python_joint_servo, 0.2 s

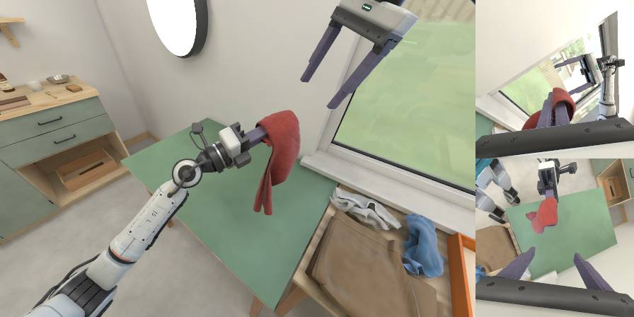R joints 109 31 -72 60 -79 105 -79, 577 -198 482, 15 29 -95, 90 36 25, 100. L joints 31 11 -36 104 -100 24 22, 532 -114 418, 44 -87 24, -48 0 88, 4. Torso joints 392. Base. Head 0 41. Camera 154 0 629, 75 0 -66, 0 -100 0
right.servo_j([1.895, 0.547, -1.263, 1.039, -1.383, 1.833, -1.372])
right.gripper.move(0.100)
left.servo_j([0.533, 0.194, -0.626, 1.810, -1.753, 0.417, 0.391])
left.gripper.move(0.004)
torso.move(0.392)
base.move(0.000, 0.000, 0.000)
head.move(0.001, 0.720)

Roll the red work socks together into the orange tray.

left.servo_j([0.549, 0.187, -0.613, 1.804, -1.768, 0.482, 0.562])
left.gripper.move(0.000)
